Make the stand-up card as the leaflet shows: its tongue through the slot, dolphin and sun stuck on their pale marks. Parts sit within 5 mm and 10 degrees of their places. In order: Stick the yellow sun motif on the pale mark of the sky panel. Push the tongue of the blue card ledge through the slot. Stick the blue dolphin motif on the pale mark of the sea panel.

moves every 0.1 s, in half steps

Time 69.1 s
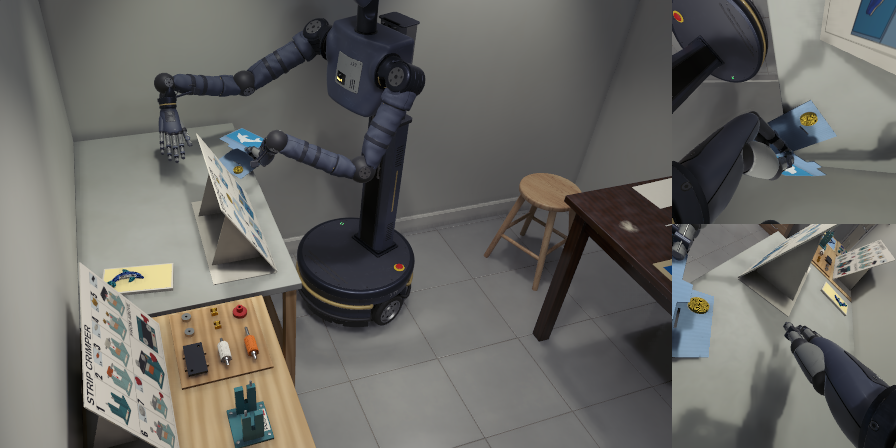C538 R370785724497599512528512405029t555604574i527643597m505653602r483645597l460623585e423750784 L433786723427515566464409480000t516461624i517449625m506455563r490457556l478458551e534781694

hold
L497496498491500508500
L495490494482502517500
L494488491480502520500
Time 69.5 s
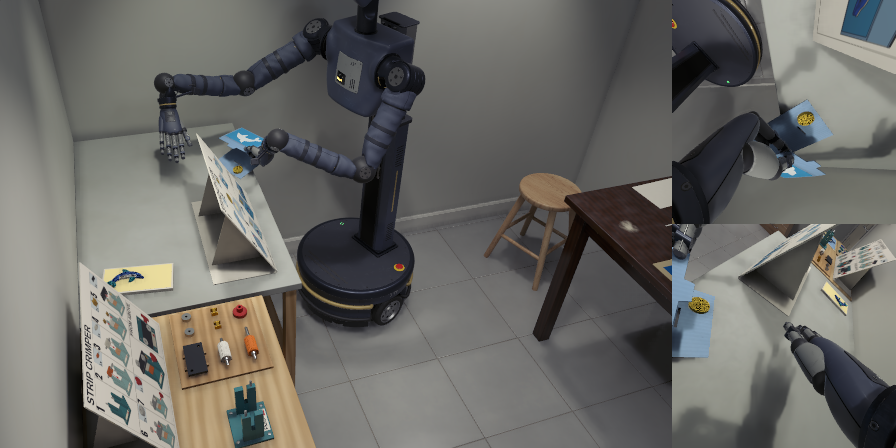C538 R370785724496599512528512405029t555604574i527643597m505653602r483645597l460623585e423750784 L433785723426515566469406486000t516461624i517449625m506455563r490457556l478458551e535781693

L493490490479502521500
L492490491479502521500
L492490491479500521500e510498487
L492490491480500520500t503489496
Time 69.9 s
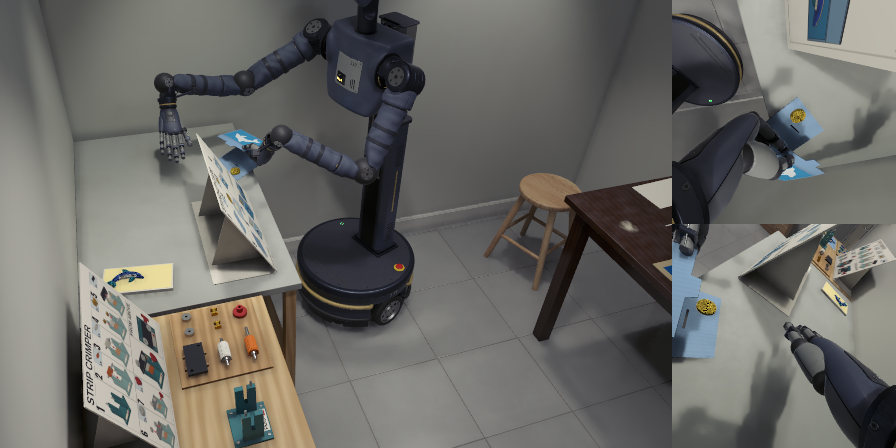C538 R370785724496599512528512405029t555604574i527643597m505653602r483645597l460623585e423750784 L431783721425513564484401502000t516461624i517449625m506455563r490457556l478458551e537781691

L492492491480502520500
L493490492479502521500
L493492492479500521500
L492492491480500520500
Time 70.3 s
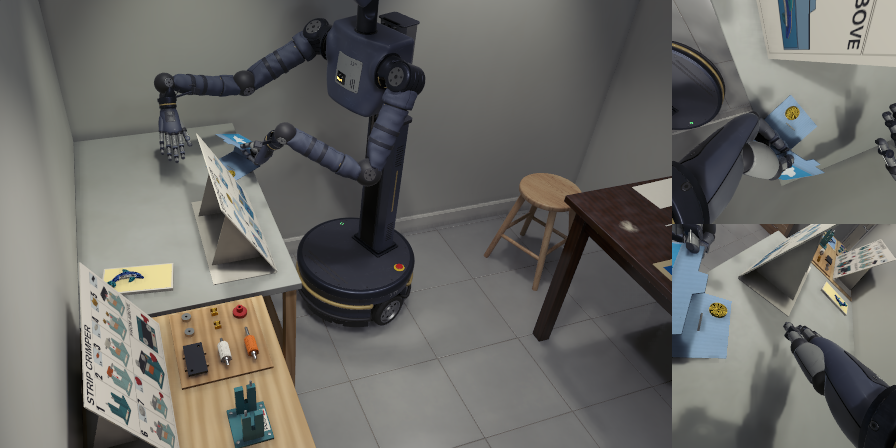C538 R370785724496599512528512405029t555604574i527643597m505653602r483645597l460623585e423750784 L429781719423512563499402517000t516461624i517449625m506455563r490457556l478458551e539781690

L492492491478502519500
L492492491479502521500
R502502501 L492492491479502521500
R513510510 L493496492480500520500
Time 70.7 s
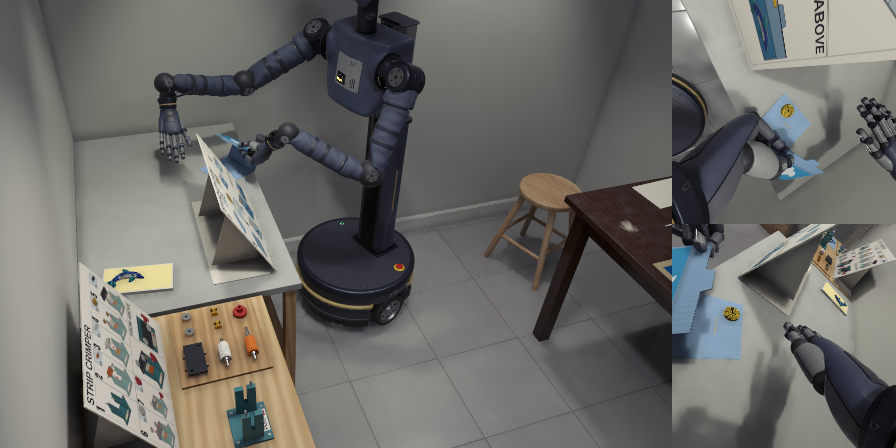C538 R370785724496599512528512405029t555604574i527643597m505653602r483645597l460623585e423750785 L427780717423511562514407533000t516461624i517449625m506455563r490457556l478458551e541782689

R523520523 L493494492480500520500
R530526530 L493494492479502521500
R533528533 L492492491479502521500e512500491
R534530531 L492494491480500520500e512500491
